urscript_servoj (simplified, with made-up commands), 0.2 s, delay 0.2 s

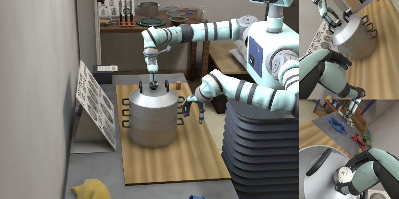R joints 83 28 -55 71 118 -83 -5, 534 43 263, 0 0 -100, 11 99 0, 34, tips 14 13 105, 18 60 105, 4 59 105. L joints 23 89 -11 115 127 -72 -6, 412 323 252, 0 0 -100, -57 82 0, 56, tips 12 -5 104, 18 -73 106, 4 -74 105. Torso joints 285. Base. Camera 704 1670 999, -8 -89 -44, -100 9 1
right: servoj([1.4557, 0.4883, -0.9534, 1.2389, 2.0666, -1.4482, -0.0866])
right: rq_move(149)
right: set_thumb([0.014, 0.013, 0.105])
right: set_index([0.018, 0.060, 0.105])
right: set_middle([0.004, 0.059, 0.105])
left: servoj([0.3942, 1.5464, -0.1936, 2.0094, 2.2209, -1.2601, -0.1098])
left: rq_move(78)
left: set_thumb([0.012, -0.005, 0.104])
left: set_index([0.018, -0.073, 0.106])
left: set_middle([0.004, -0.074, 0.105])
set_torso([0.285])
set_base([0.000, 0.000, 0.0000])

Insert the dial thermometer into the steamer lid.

right: servoj([1.4588, 0.4836, -0.9520, 1.2288, 2.0746, -1.4554, -0.0969])
right: rq_move(147)
right: set_thumb([0.014, 0.012, 0.105])
right: set_index([0.018, 0.061, 0.105])
right: set_middle([0.004, 0.060, 0.105])
left: servoj([0.3952, 1.5459, -0.1944, 2.0087, 2.2211, -1.2608, -0.1097])
left: set_index([0.018, -0.074, 0.106])
left: set_middle([0.004, -0.074, 0.106])
